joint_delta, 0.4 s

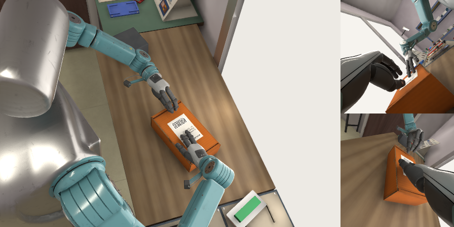R joints 16 34 -22 102 66 -69 -45, 408 -175 841, -1 10 -99, 39 92 9, 30, tips 55 104 74, 26 142 98, 5 156 99. L joints 60 30 -94 65 2 52 49, 458 16 900, 4 -77 -64, 3 64 -77, 13, tips 15 -32 124, 21 -61 125, 4 -61 125. Torso joints 357. Base. Camera 25 -459 1883, 36 40 -84, 80 -59 6

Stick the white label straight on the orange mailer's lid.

R514498480486466477526485t500500500i499498502m496467526 L501493500490500503503501t501500499i500501500m500500500
